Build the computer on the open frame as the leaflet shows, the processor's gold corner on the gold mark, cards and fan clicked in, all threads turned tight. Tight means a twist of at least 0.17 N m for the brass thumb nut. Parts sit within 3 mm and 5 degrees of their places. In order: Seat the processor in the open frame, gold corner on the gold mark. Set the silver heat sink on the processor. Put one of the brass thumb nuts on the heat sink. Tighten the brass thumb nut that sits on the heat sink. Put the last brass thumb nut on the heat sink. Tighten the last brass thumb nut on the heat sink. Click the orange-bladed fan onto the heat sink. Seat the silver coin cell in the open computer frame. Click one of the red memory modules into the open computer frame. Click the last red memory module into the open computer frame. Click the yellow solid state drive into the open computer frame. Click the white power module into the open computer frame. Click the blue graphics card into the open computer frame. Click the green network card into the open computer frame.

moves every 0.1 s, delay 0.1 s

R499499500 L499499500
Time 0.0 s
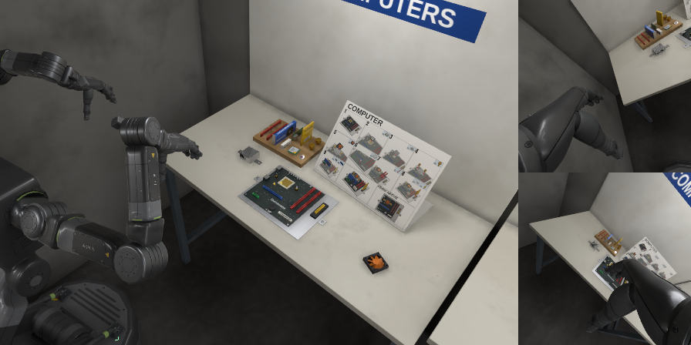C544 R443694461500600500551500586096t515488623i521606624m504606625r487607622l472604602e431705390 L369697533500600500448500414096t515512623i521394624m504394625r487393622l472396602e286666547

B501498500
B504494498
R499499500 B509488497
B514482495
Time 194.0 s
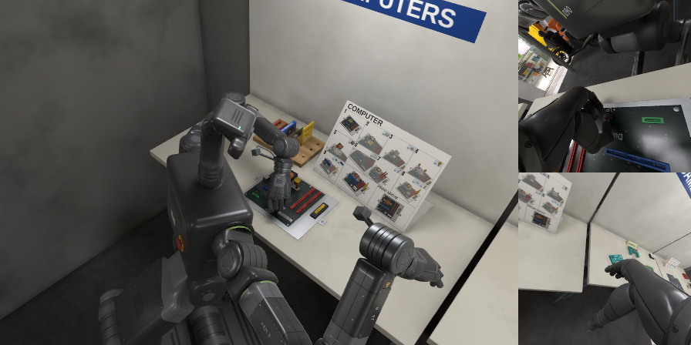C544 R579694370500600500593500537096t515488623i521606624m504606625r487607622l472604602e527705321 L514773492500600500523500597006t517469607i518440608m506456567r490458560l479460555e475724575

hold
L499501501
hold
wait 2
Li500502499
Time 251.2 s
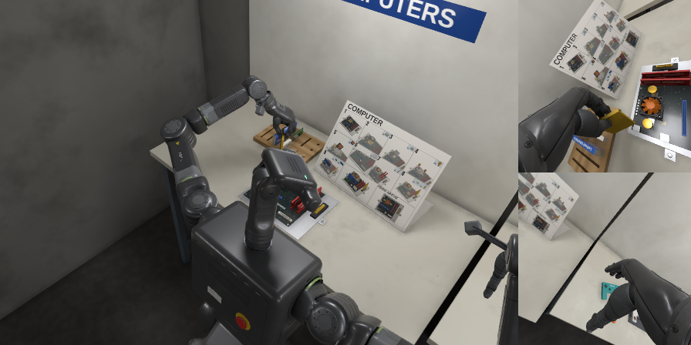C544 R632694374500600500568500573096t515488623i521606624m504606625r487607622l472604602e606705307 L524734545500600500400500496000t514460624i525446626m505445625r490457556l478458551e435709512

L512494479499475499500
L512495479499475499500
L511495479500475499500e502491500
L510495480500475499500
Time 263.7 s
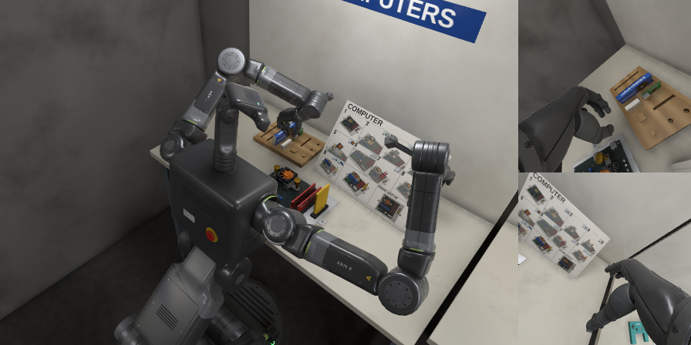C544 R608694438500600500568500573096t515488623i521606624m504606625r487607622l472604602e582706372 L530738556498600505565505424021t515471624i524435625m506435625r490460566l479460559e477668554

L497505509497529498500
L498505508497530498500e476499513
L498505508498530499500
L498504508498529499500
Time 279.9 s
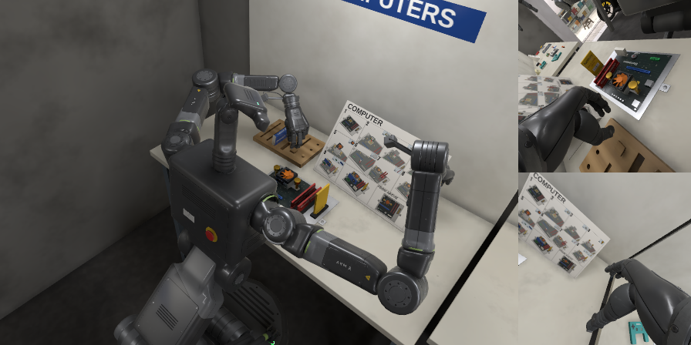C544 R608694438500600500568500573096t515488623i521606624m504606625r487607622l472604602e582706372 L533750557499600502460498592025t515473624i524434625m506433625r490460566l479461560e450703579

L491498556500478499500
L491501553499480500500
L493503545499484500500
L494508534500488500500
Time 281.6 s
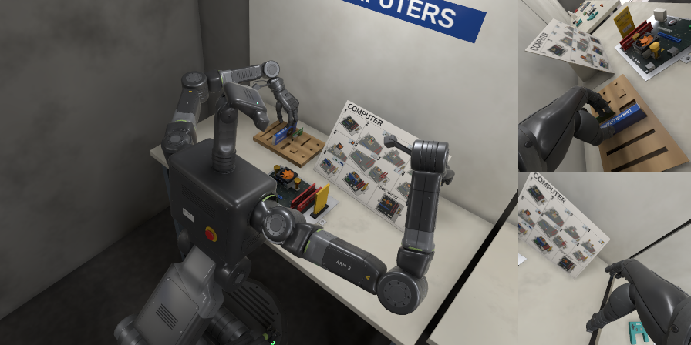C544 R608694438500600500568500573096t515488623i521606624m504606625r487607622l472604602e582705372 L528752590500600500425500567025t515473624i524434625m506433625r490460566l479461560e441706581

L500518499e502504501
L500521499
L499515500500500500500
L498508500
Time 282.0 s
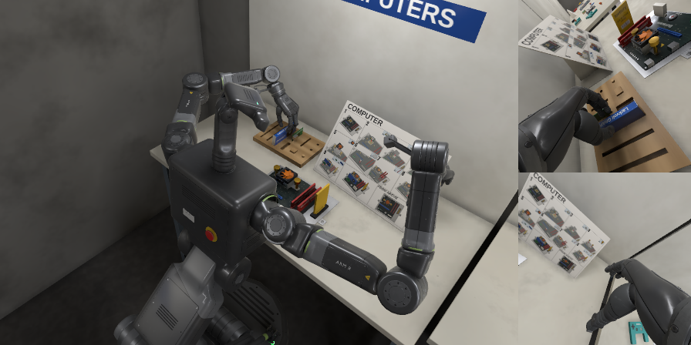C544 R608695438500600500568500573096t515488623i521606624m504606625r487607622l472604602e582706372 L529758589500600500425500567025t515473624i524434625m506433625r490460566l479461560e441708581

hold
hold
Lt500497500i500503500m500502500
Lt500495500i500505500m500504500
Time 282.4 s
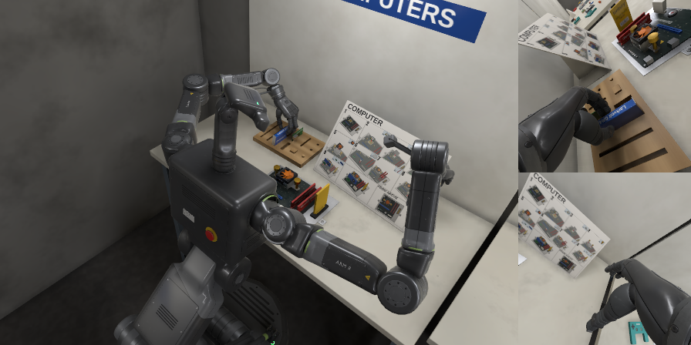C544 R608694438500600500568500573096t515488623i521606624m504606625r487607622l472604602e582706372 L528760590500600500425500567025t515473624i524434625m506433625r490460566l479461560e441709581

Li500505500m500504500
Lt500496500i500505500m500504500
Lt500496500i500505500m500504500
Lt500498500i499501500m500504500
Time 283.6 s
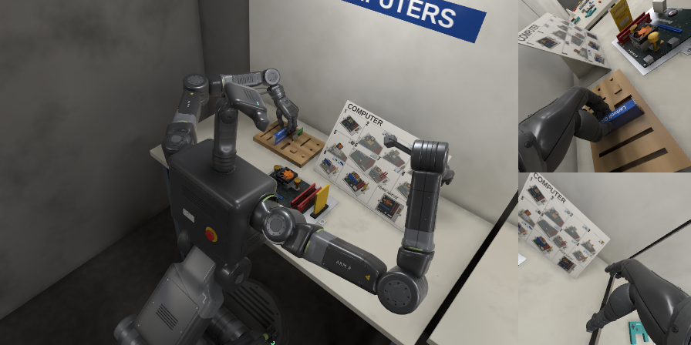C544 R608694438500600500568500573096t515488623i521606624m504606625r487607622l472604602e582706372 L528761590500600500425500567009t514465624i524442625m505441625r490460561l479460555e441709581

Lr500500497l500500498
hold
L499494500r500499498l500499498
L499485500
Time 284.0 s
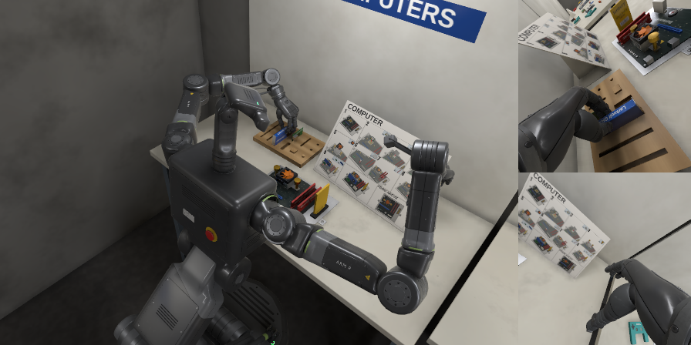C544 R608694438500600500568500573096t515488623i521606624m504606625r487607622l472604602e582706372 L528761590500600500425500567009t514465624i524442625m505441625r490460558l479460553e441709581

L499475500
L499469499r499499499l500499499
L499473499
L499485499
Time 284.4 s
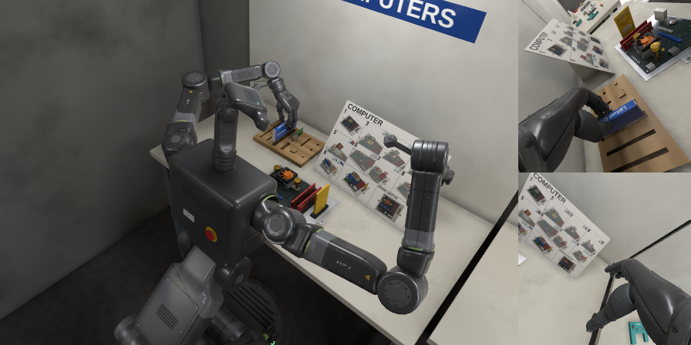C544 R608694438500600500568500573096t515488623i521606624m504606625r487607622l472604602e582706372 L528751589500600500425500567009t514465624i524442625m505441625r490459557l478458552e441706581

Lr500498499
hold
hold
L497487494500505500500
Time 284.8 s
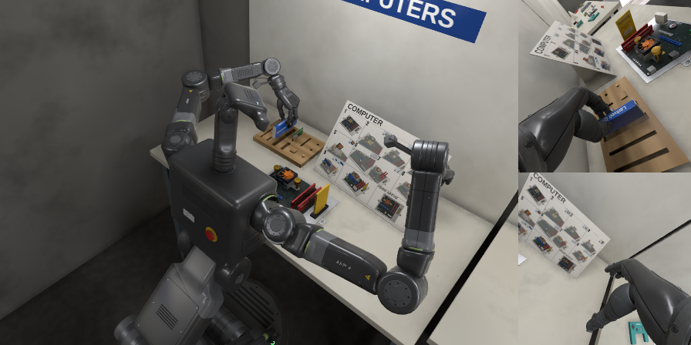C544 R608694438500600500568500573096t515488623i521606624m504606625r487607622l472604602e582706372 L529749589500600500425500567009t514465624i524442625m505441625r490457556l478458551e441705580

L496476486500510500500e503488498
L494473471500517499500e502487498
L490479458499522500500e502492499
L488488451499525500500e501495499
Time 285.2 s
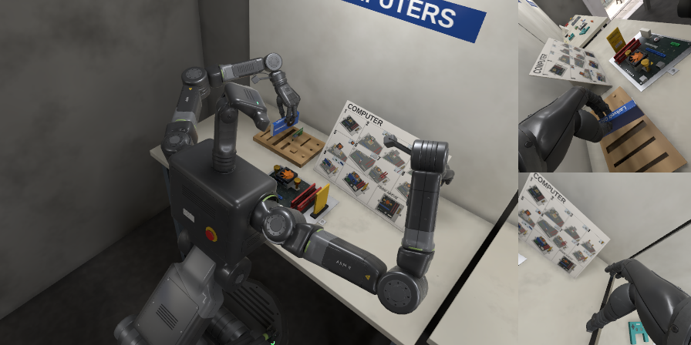C544 R608694438500600500568500573096t515488623i521606624m504606625r487607622l472604602e582706372 L527741581500600500438500579009t514465624i524442625m505441625r490457556l478458551e442701580

L489494452499526500500
L490497453498527500500
L489499454498527500500i495527486
L490498455498526500500
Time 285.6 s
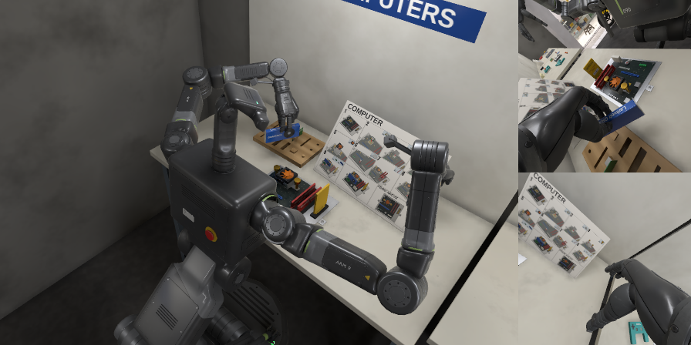C544 R608694438500600500568500573096t515488623i521606624m504606625r487607622l472604602e582705372 L523739562500600498471502596009t514465624i524442625m505441625r490457556l478458551e444700580

L490498456499526500500e514499498
L490499456499526500500e518497497
L490499456499526500500e520497496
L490499455498526501500e523499495
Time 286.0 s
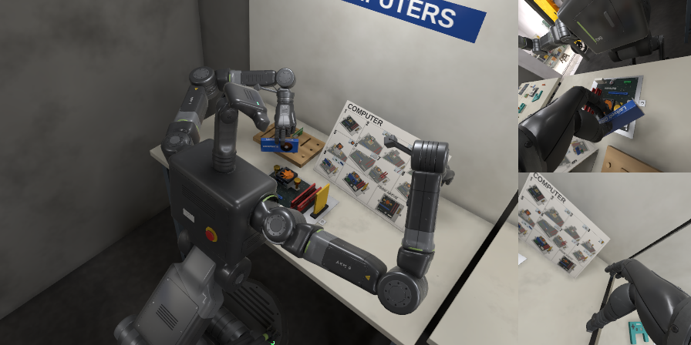C544 R608694438500600500568500573096t515488623i521606624m504606625r487607622l472604602e582706372 L520739543499600497508503600009t514465624i523442625m505441625r490457556l478458551e449701579

L489499454498526501500e527498493
L489502454499526501500e529501492
L489506452499526500500e532502490
L490516455499524501500e533507489
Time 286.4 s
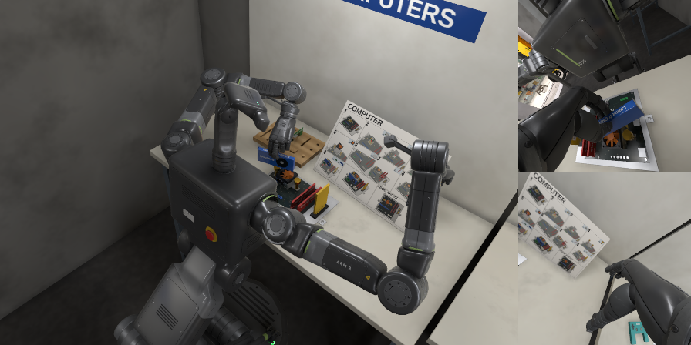C544 R608694438500600500568500573096t515488623i521606624m504606625r487607622l472604602e582706372 L516740524497600497544504590009t514465624i523442625m505441625r490457556l478458551e460700576

L491524461499522501500e532510488
L494528476499516500500e522513492
L496525489499509500500
L498515498
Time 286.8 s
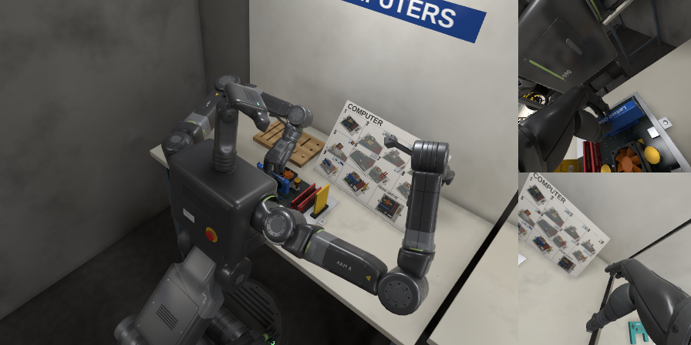C544 R608695438500600500568500573096t515488623i521606624m504606625r487607622l472604602e582705372 L513750510495600497567505574009t514465624i523442625m505441625r490457556l478458551e472704572

hold
hold
hold
hold
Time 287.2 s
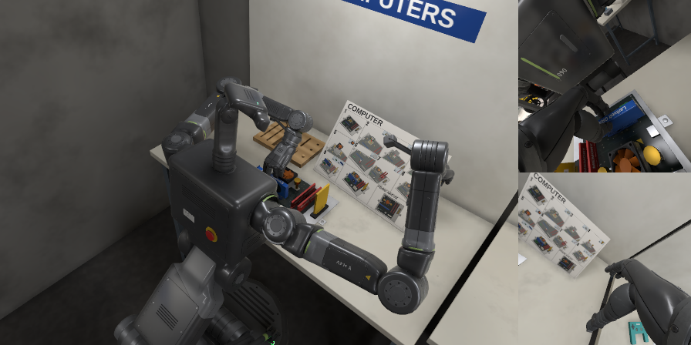C544 R608694438500600500568500573096t515488623i521606624m504606625r487607622l472604602e582705372 L513753510495600497568506573009t514465624i523442625m505441625r490457556l478458551e473706572

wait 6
L499499500
L499501500
L499503500
L499503499
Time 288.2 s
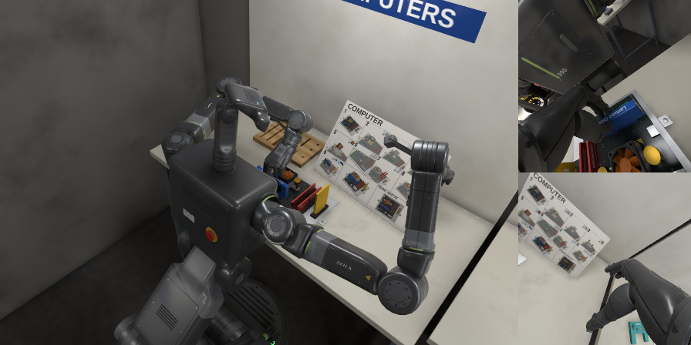C544 R608694438500600500568500573096t515488623i521606624m504606625r487607622l472604602e582706372 L513753510495600497568506573009t514465624i523442625m505441625r490457556l478458551e473706572

L499502499t508455472i495528485
L499502500501499500500
L499503500
L499503500
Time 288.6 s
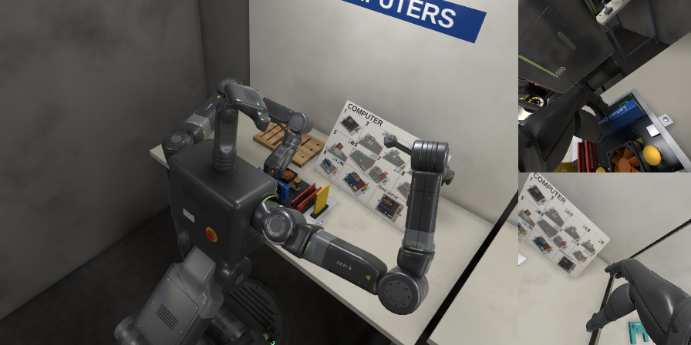C544 R608694438500600500568500573096t515488623i521606624m504606625r487607622l472604602e582706372 L513755510495600497567506574009t514466624i523442625m505441625r490457556l478458551e474707572

L499502500
L499502500
L499502500
L499502500
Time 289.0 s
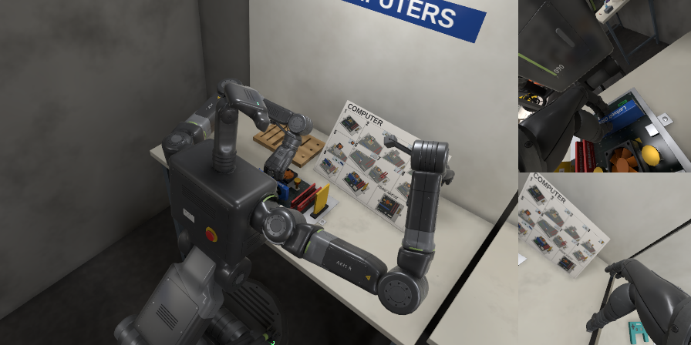C544 R608694438500600500568500573096t515488623i521606624m504606625r487607622l472604602e582706372 L513756510495600497567505574009t514466624i523442625m505441625r490457556l478458551e474708572

L499501500
L498502500
hold
L498501500
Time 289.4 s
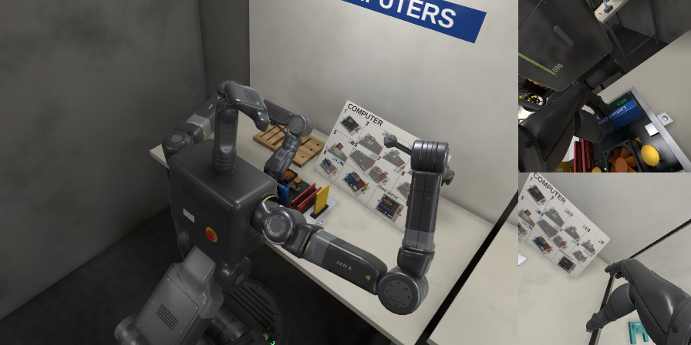C544 R608694438500600500568500573096t515488623i521606624m504606625r487607622l472604602e582706372 L513758510495600497567505574009t514466624i523442625m505441625r490457556l478458551e474709572

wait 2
L499503500
L499506500
L499509500
L500511501
L500511501t508454471i496525488
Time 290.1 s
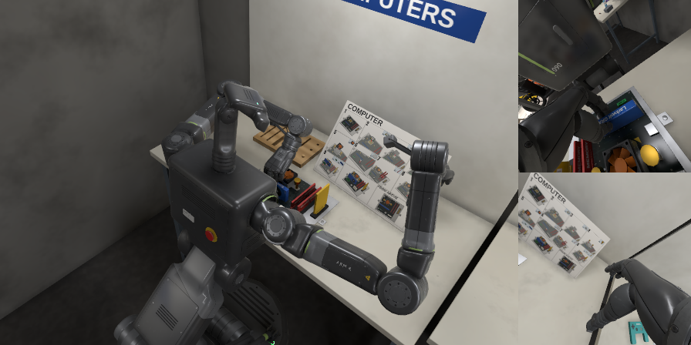C544 R608694438500600500568500573096t515488623i521606624m504606625r487607622l472604602e582705372 L513758510495600497567505574009t514466624i523442625m505441624r490457556l478458551e474709572

hold
hold
L499512501
L499513501
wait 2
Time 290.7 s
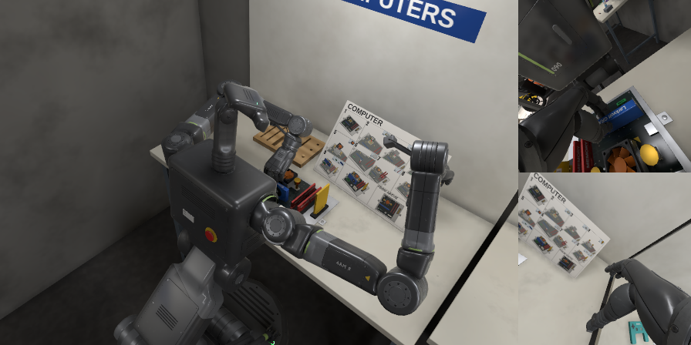C544 R608694438500600500568500573096t515488623i521606624m504606625r487607622l472604602e582706372 L513758510495600497567505574009t514465624i523442625m505441624r490457556l478458551e474710572

L499506500
L499500499t505463481i497520491m500517491e500496500
L499500499t502486496i499507498m500506498
L499500499t500501500i501500500m501500500
Li501499500m501499500
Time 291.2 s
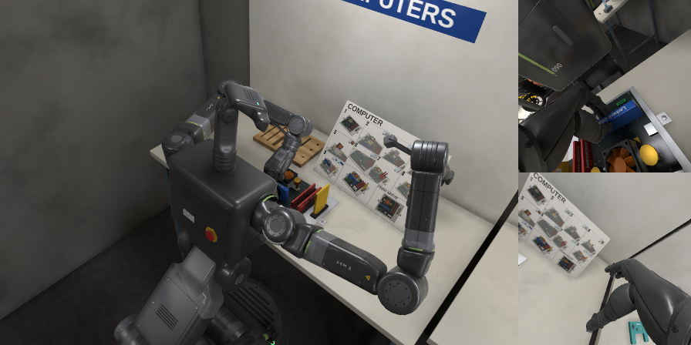C544 R608694438500600500568500573096t515488623i521606624m504606625r487607622l472604602e582706372 L513758510495600498567505574010t514466624i522441625m504441624r490457556l478458551e474709572

Lt500501499i500498499m500498499
Lt500501499i500498499
Lt500505500i500494500m500494500r500501501l500501501
Lt500506500m501493501r500500503l500500503
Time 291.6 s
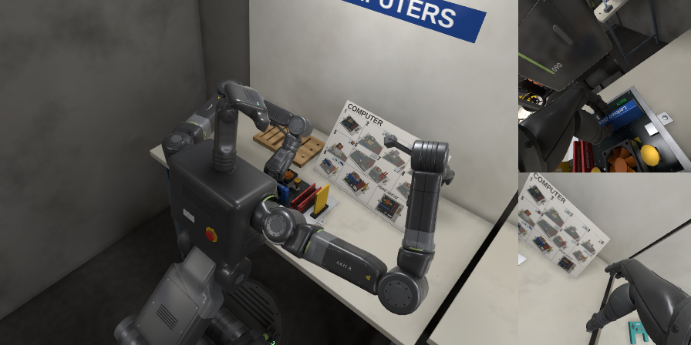C544 R608694438500600500568500573096t515488623i521606624m504606625r487607622l472604602e582706372 L514758510495600498567505574015t514469624i523439625m505439624r490457556l478458551e474709572

Lt501504501i501496501m501496501r500501504l500501504
Lt501501501r500503504l501503504
Lr500502505l501502504
Lt500499500r500500504l501501504
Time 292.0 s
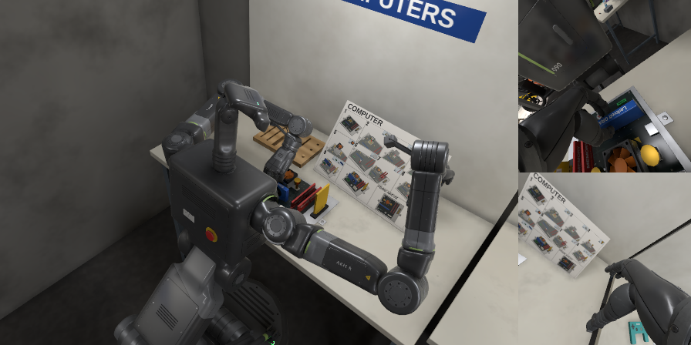C544 R608694438500600500568500573096t515488623i521606624m504606625r487607622l472604602e582705372 L513758510495600497567505574026t515474624i524433626m506433625r490459560l478460555e474709572

Lr500499503l500500502
Lr500500502l500500502
hold
Lr500501501
L499493502
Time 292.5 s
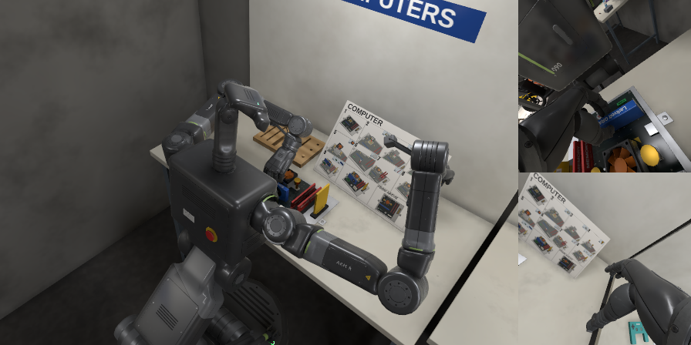C544 R608694438500600500568500573096t515488623i521606624m504606625r487607622l472604602e582705372 L513758510495600497567505574025t515473624i524433626m506433625r490460565l478461560e474709572

L500482504
L504479514500495499500t500495500i500505499m500504500
L509487528500488499500
L513495540500481499500i500504500m500504500e477497510
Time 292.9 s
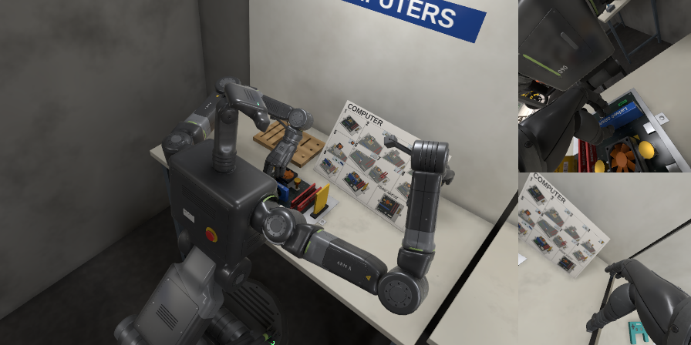C544 R608694438500600500568500573096t515488623i521606624m504606625r487607622l472604602e582705372 L515752514496600497564505577020t515471624i524436625m506435625r490460566l478461560e472706573

L515498547500476500500t500496499i500502500e475497510
L517499549501473499500t501485496i499507498m500506498r500499498l501500498e476499509
L517500548501472499500t500497499i500502499m500501499r500499500l501500500e480500507
L516499546501472499500t501492498i499505499m500504499r500500499l500500498
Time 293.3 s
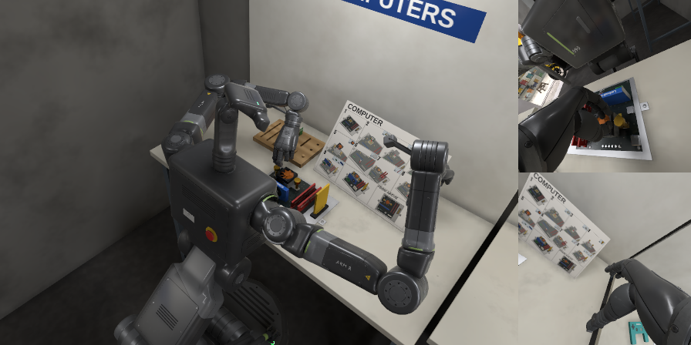C544 R608694438500600500568500573096t515488623i521606624m504606625r487607622l472604602e582706372 L522752533498600496534504594004t516460622i523442624m506440624r490460565l479461559e462706577

L515499544501472499500t499508502i500496501m500498501r500500501l500500501
L514499544501472500500
L514499544502472500500i501496501e488499503
L515499544502471499500r500500501e490496502
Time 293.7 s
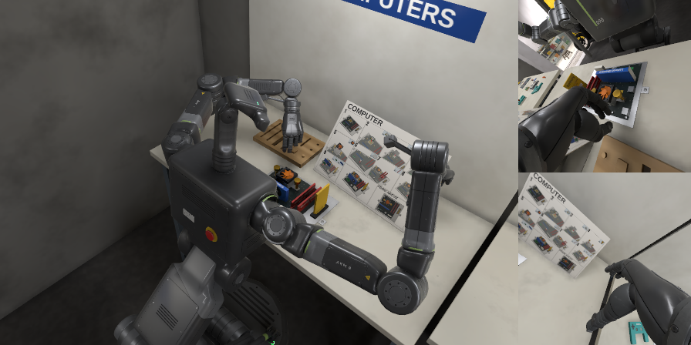C544 R608694438500600500568500573096t515488623i521606624m504606625r487607622l472604602e582706372 L528752552499600496494504600012t515466624i523439625m506439625r490460565l479461560e455707579

L515499544502472499500e491496501
L516499546501472499500
L516501547501472500500
L517501547501473500500
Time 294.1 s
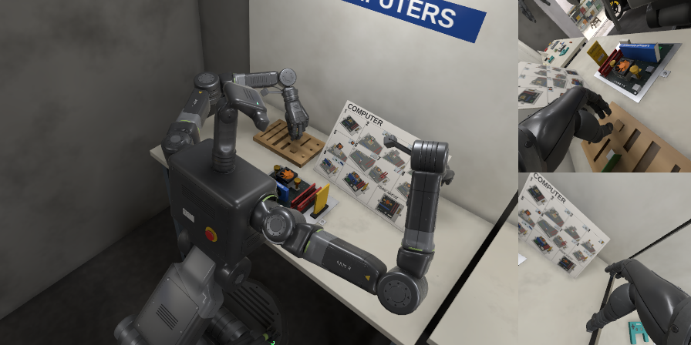C544 R608694438500600500568500573096t515488623i521606624m504606625r487607622l472604602e582706372 L535752570500600498455502589014t515468624i524439625m506439625r490460566l479461560e452706579

L516501546501475500500e508497498
L513505539502480500500e510499498
L509509528502487500500
L505511515501493500500
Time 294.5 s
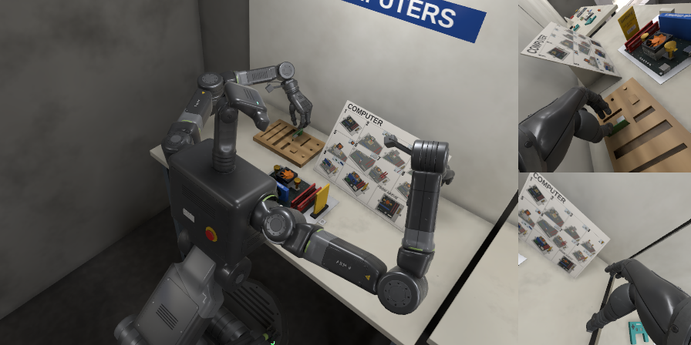C544 R608694438500600500568500573096t515488623i521606624m504606625r487607622l472604602e582706372 L541754588500600499428501570014t515468624i524439625m506439625r490460566l479461560e455706579

L502506506
hold
hold
hold
hold
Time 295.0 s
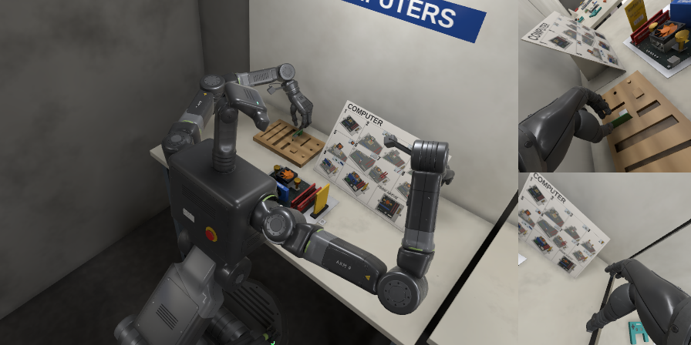C544 R608694438500600500568500573096t515488623i521606624m504606625r487607622l472604602e582706372 L543756591500600500426500567014t515468624i524439625m506439625r490460566l479461560e457708578

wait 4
L498508498
L498517498
L498520498
L499515499
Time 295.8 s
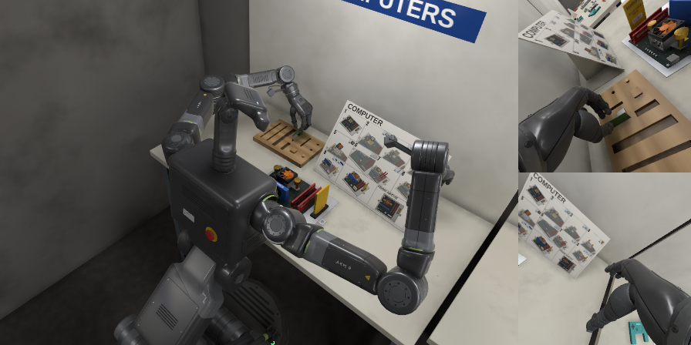C544 R608694438500600500568500573096t515488623i521606624m504606625r487607622l472604602e582706372 L542760590500600500426500567014t515468624i524439625m506439625r490460566l479461560e456709578

L499508500
hold
hold
Lt500498500i500502500m500501500
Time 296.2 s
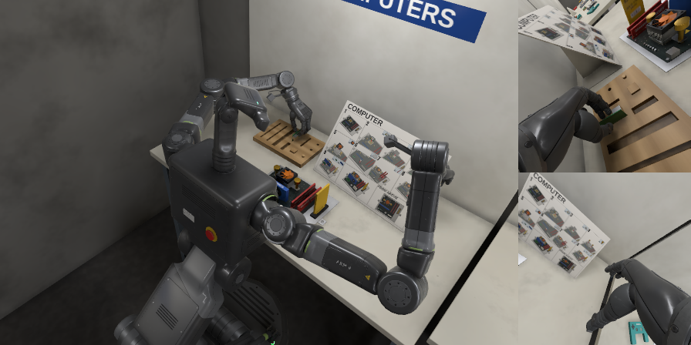C544 R608694438500600500568500573096t515488623i521606624m504606625r487607622l472604602e582706372 L542764590500600500426500567014t515468624i524439625m506439625r490460566l479461560e456712579

Lt500495500i500505500m500504500
hold
Lt500496500i500505500m500504500
Lt500496500i500505500m500504500
Li500505500
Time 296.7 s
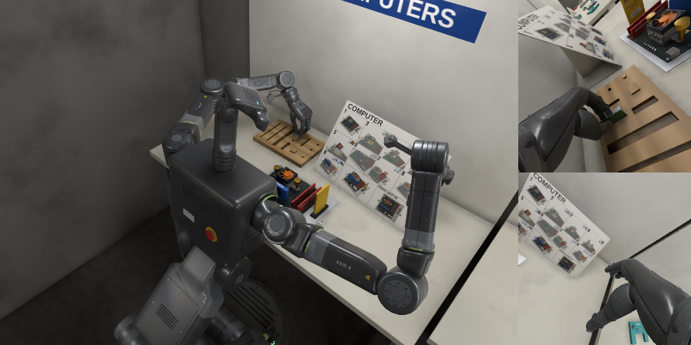C544 R608694438500600500568500573096t515488623i521606624m504606625r487607622l472604602e582706372 L542764590500600500426500567004t515463624i524444625m506443625r490460566l479461560e457712579

Lt500496500i500505500m500504500
Lt500501500i499501500m500504501
Lt501491497i498505498m500503499
Lt504472486i496514493m499510493r500500497l500500498
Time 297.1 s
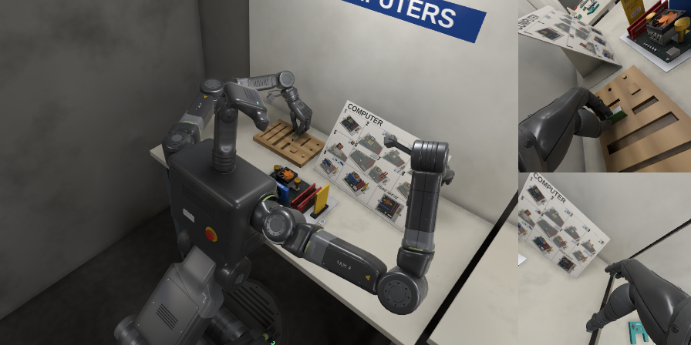C544 R608694438500600500568500573096t515488623i521606624m504606625r487607622l472604602e582706372 L542764590500600500426500567000t515462625i524448626m506447626r490460566l479461560e457712579

Lt507457473i494522488m499518487
Lt508454468i493524486m499520485r500500497l501500497
Lt508456469m499520486r500500497
Lt508456470i493525486r500500497l501499497
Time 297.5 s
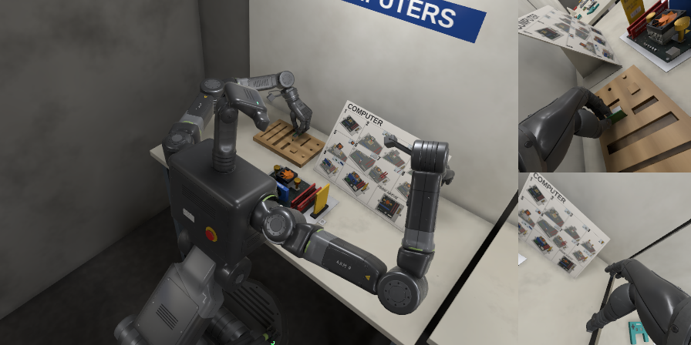C544 R608694438500600500568500573096t515488623i521606624m504606625r487607622l472604602e582706372 L542764590500600500426500567000t515458623i524448625m505448624r490460563l479461558e457712579

Lr500500497
Lr500500497l500500498
Ll500500498
Lr500499497l500500498
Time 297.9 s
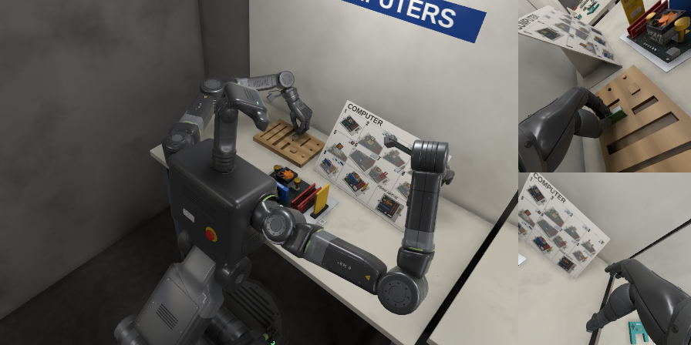C544 R608694438500600500568500573096t515488623i521606624m504606625r487607622l472604602e582706372 L542764590500600500426500567000t515458623i523448625m506448624r491460559l479460554e456712579

L499494500
L499485500t507457470l500499498
L499475500r499499499e500485499
L498470500
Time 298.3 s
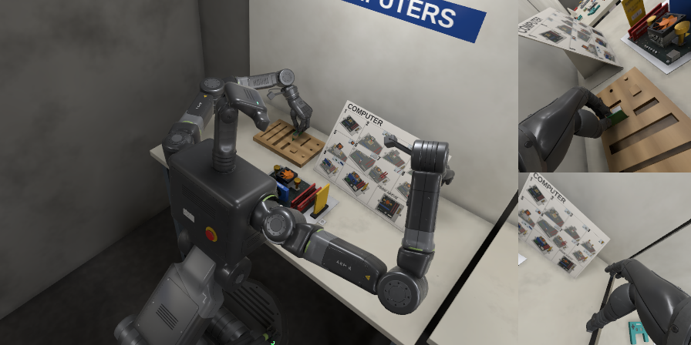C544 R608694438500600500568500573096t515488623i521606624m504606625r487607622l472604602e582706372 L543761590500600500426500567000t515458623i523448625m506448624r491459557l479460552e456711579

L498474499
L499486499r500498499l500499500
hold
hold
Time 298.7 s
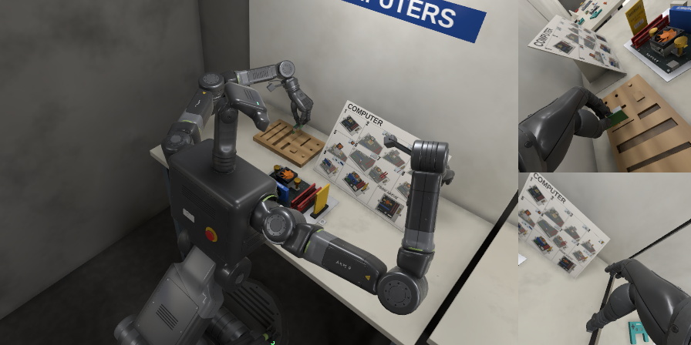C544 R608694438500600500568500573096t515488623i521606624m504606625r487607622l472604602e582706372 L542752590500600500426500567000t515458623i523448625m506448624r490457556l478459551e456706578

L494495489500505500500
L490490476500509500500
L485485464499515500500
L481483457498518500500e489492502
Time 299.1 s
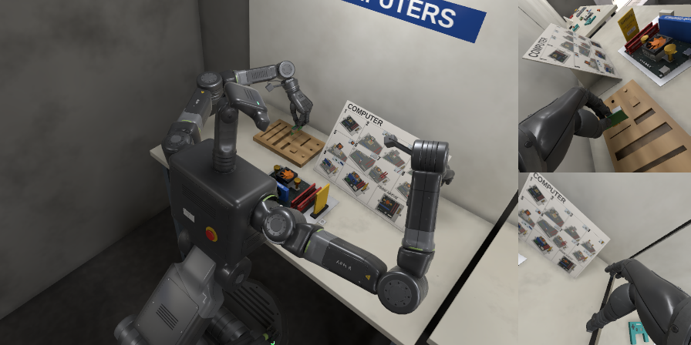C544 R608694438500600500568500573096t515488623i521606624m504606625r487607622l472604602e582706372 L540750584500600500432500573000t515458623i523448625m506448624r490457556l478458551e455705579

L479482453498522500500e490491501
L478483453499523501500e494492500
L478485453498525501500e497494499
L478486454498525501500
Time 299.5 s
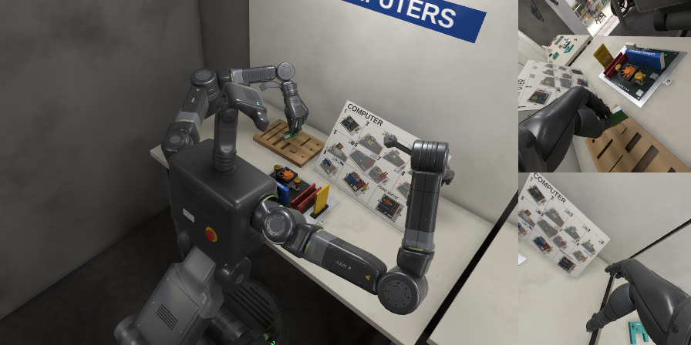C544 R608694438500600500568500573096t515488623i521606624m504606625r487607622l472604602e582706372 L532744565499600499457501590000t515458623i523448625m506448624r490457556l478458551e450702579

L477489454498525501500
L477490455498525501500
L476492457498525502500e507495498
L475493458499525502500
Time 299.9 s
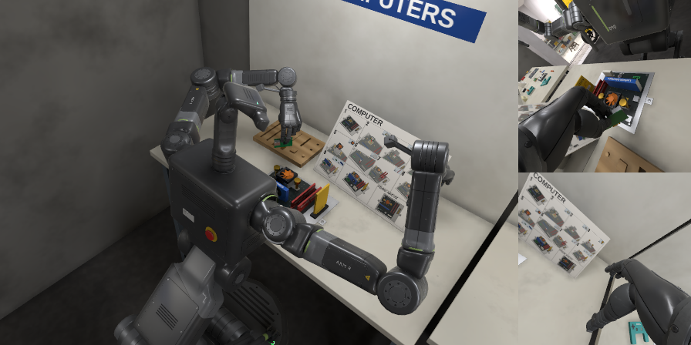C544 R608695438500600500568500573096t515488623i521606624m504606625r487607622l472604602e582705372 L523739546497600497492503600000t515458623i523448625m506448624r490457556l478458551e451701579

L474495457499525502500
L473496456499525501500e511497497
L471499456499524502500e514497496
L469502456499524502500e516497495
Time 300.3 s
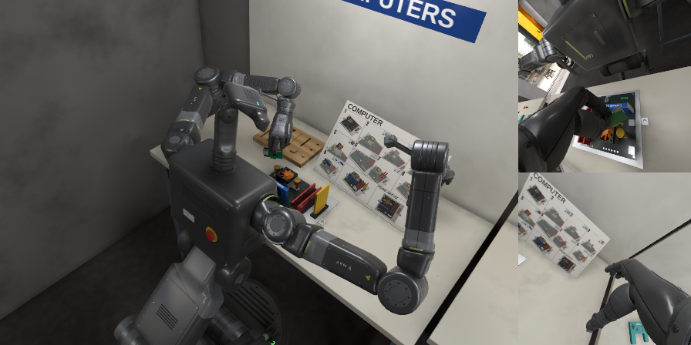C544 R608694438500600500568500573096t515488623i521606624m504606625r487607622l472604602e582706372 L513738528494600498528503596000t515458623i523448625m506448624r490457556l478458551e454699578

L470509456499524502500e520504495
L472518459499523502500e523507494
L478529468499520502500e524513494
L484536477499517501500e523519494
